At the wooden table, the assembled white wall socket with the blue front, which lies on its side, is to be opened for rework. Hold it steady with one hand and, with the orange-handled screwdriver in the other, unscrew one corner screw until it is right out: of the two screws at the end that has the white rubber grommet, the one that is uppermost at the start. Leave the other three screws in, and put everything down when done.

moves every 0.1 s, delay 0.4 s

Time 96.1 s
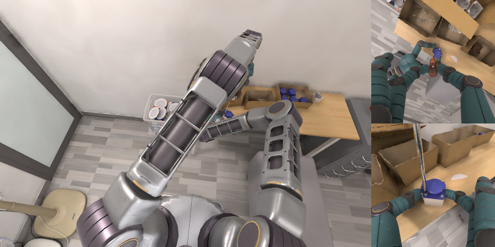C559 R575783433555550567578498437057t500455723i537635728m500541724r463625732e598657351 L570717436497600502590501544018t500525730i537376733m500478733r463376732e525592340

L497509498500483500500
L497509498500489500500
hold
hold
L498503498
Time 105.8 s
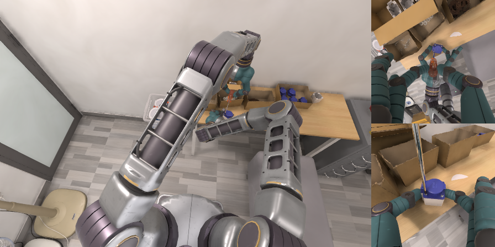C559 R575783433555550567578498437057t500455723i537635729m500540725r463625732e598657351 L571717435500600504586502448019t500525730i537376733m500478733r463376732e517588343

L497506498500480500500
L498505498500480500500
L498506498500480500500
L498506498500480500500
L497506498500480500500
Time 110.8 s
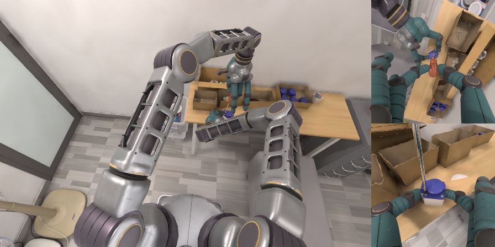C559 R575783433555550566578498437057t500455723i537635729m500541725r463625732e598657350 L570717434497600497482502598019t500526731i537376733m500479733r463376732e495601360

hold
L498508498499491500500
L498509498499483500500
L498509498500479501500
L498509497500479501500
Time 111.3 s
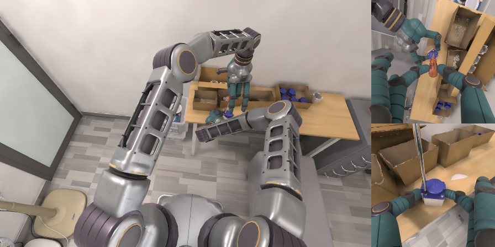C559 R575783433555550566578498437057t500455723i537635729m500541725r463625732e598658351 L570718435498600499485501599018t500525731i537376733m500479733r463376732e494601361

L498509497500480500500
L498509498500480500500
L498509498499479500500
L499508497499479500500
L498508497500480501500
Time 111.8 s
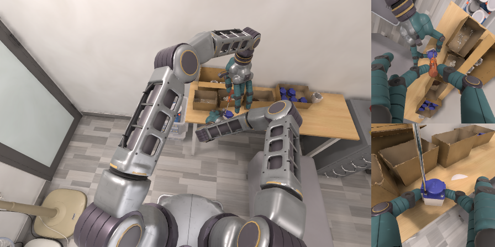C559 R575783433555550567578498437057t500455723i537635729m500541725r463625732e598657351 L570717435499600498457501590018t500525731i537376733m500479733r463376732e495600360

L498508496500482501500
Rm500476491 L498509496499488500500
hold
hold
L498508498500499500500
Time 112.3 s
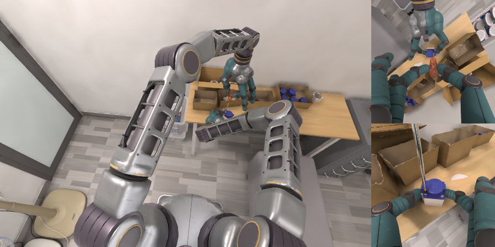C559 R575783433555550567578498437057t500455723i537635729m500541725r463625732e598657351 L570717435500600498427501569018t500525731i537375733m500479733r463376732e496599359

hold
hold
L498508497500491500500
L498508497500483500500
L498507497499480500500
L498507497499479500500
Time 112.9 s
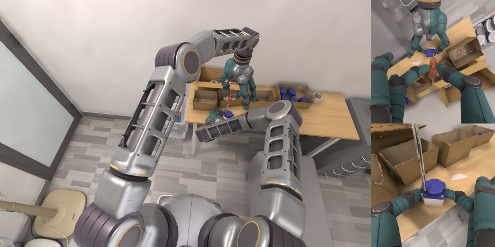C559 R575783433555550567578498437057t500455723i537635729m500541725r463625732e598657351 L570718435500600498423502563018t500525731i537376733m500479733r463376732e496598359

L498507498499479500500
L498507497500480500500
L498506498500480500500
L499506497499480500500
L498506497499480500500
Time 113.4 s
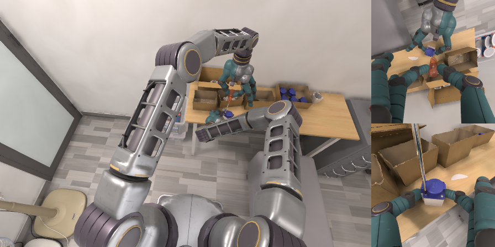C559 R575783433555550567578498437057t500455723i537634729m500541725r463625732e598657351 L570718435501600498407502537018t500525731i537375733m500479733r463376732e497597358

L498506497500480500500
L498505498500480500500
L498505498500480500500
L498505498499480500500
L498505498499480500500
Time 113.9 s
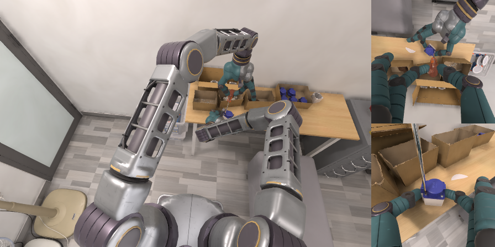C559 R575783433555550567578498437057t500455723i537634729m500541725r463625732e598657351 L570717435502600498400502501018t500525731i537376733m500479733r463376732e498595357

L498504498500480500500
L498504498500481500500
L498504498500488500500
L498504498500495500500
hold
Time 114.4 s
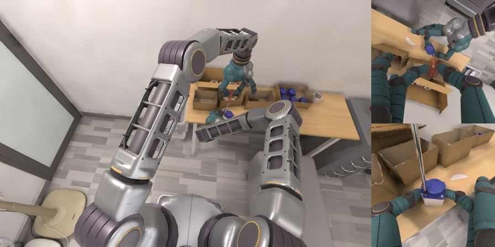C559 R575783433555550567578498437057t500455723i537634729m500541725r463625732e598657351 L571717435503600499406502465018t500525731i537375733m500479733r463376732e500593355

hold
L498505498500491500500e502509504
L498505498500482500500
L498505498500479500500
L498505498500481500500
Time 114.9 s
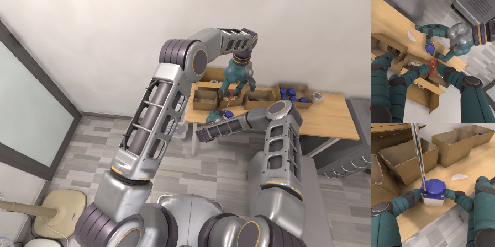C559 R575783433555550567578498437057t500455723i537634729m500540725r463625732e598657351 L571717435503600500412503452019t500525731i537376733m500478733r463376732e501591354

L498505498500487500500
hold
hold
L498505498499491500500
L499505498500482500500
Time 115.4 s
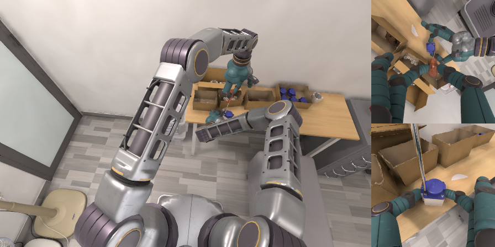C559 R575783433555550567578498437057t500455723i537634729m500540725r463625732e598657351 L571717435503600501429503430019t500525731i537376733m500478733r463376732e502590353

L499505498500479500500
L498505498500480500500
L498504499500487500500
hold
hold
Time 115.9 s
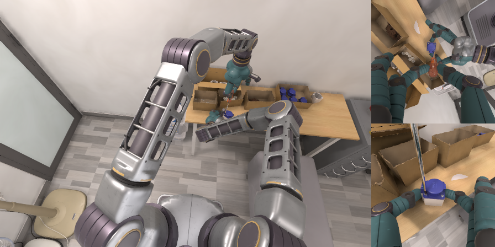C559 R575783433555550567578498437057t500455723i537634729m500540725r463625732e598657350 L571717435503600501442503419019t500525731i537375733m500478733r463376732e503589352

hold
L498505498500491500500
L498505498500483500500
L498505498500479500500
L498505498500480500500
L498505498500487500500
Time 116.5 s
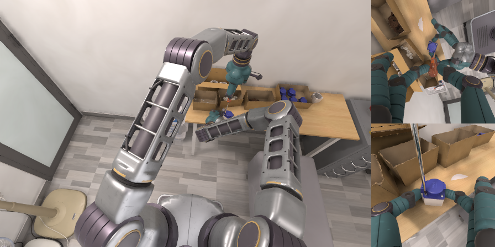C559 R575783433555550567578498437057t500455723i537634729m500540725r463625732e598657351 L571717435503600501454503411019t500525731i537376733m500478733r463376732e504589352

hold
hold
L498505498500491500500
L498505498500482500500
L498505498500479500500
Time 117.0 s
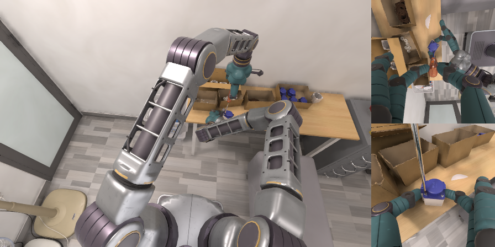C559 R575783433555550567578498437057t500455723i537634729m500540725r463625732e598657351 L571717435503600502481503402019t500525731i537376733m500478733r463376732e506588350

L498505498500480500500
L498505498500487500500
hold
hold
L498505498500491500500
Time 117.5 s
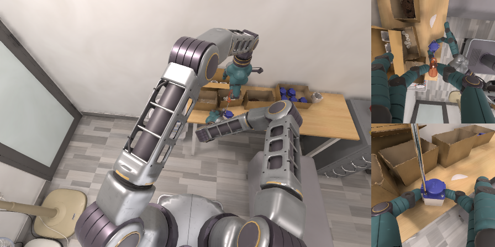C559 R575783433555550567578498437057t500455723i537634729m500540725r463625732e598657351 L571717435503600503501503400019t500525731i537376733m500478733r463376732e508587349

L499505499500482500500
L499505498500479500500
L498505498500480500500
L497505498500487500500
hold
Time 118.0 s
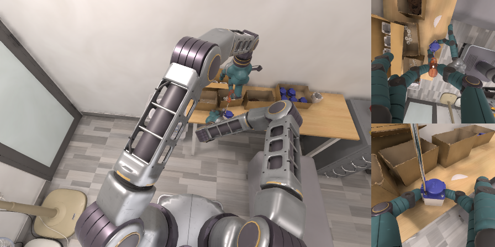C559 R575783433555550567578498437057t500455723i537634729m500540725r463625732e598657351 L571717435502600503515503401019t500525730i537375733m500478733r463376732e509587348

hold
L498501498
L499498498500503500500
L499498499500521500500
L498498499500541500500
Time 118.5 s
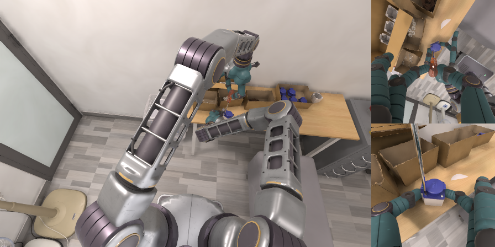C559 R575783433555550567578498437057t500455723i537634729m500540725r463625732e598657351 L571717435502600504540503409019t500525731i537376733m500478733r463376732e512587346

L497499498500550500500
L497498498500551500500
L498498498500551500500
L499498499499551499500
L498498499499550500500
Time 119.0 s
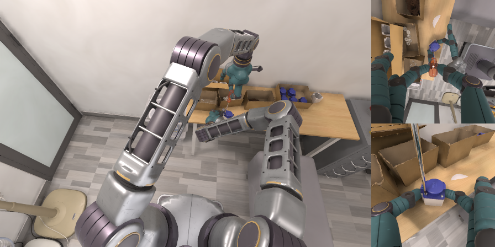C559 R574783433555550566578498437057t500455723i537634729m500540725r463625732e598657350 L570717435502600503499503400019t500526731i537376733m500479733r463376732e509587348

L497499499500549500500
L499498499500549499500
L498498499500549500500
L498499499501548500500
L499498499501548499500
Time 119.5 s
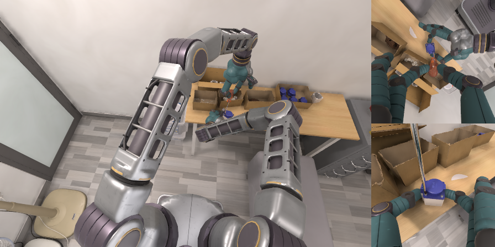C559 R575783433555550566578498437057t500455723i537634729m500540725r463625732e598657350 L570717434503600499416502445019t500526731i537376733m500479733r463376732e501590353

L498498499500548500500
L498499499500548500500
L499499499500548500500
L498498500501548499500
L498498499501548499500
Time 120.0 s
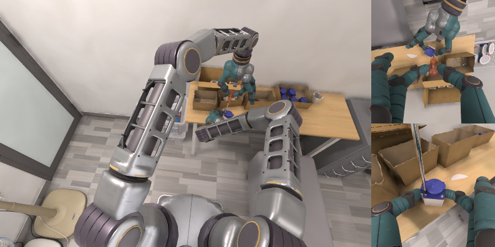C559 R574783433555550566578498437057t500455723i537634729m500540725r463625732e598657350 L570717434501600497407502536019t500526731i537376733m500479733r463376732e496595357

L498498499501549499500
L499499499500549500500e496518507
L499498499500537500500e494520509
L499498500500516499500
hold
